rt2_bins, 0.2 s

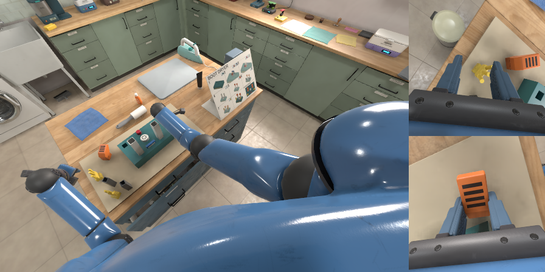R 639 -75 946, 7 -34 -94, -98 -21 0, 37. L 499 444 1036, 44 24 -87, 73 -66 18, 47. Base. Camera 94 -25 1710, 49 -19 -85, -36 -93 0

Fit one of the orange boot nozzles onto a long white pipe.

0 128 128 146 128 128 128 180 128 128 128 128 128 128 126 128 128 128
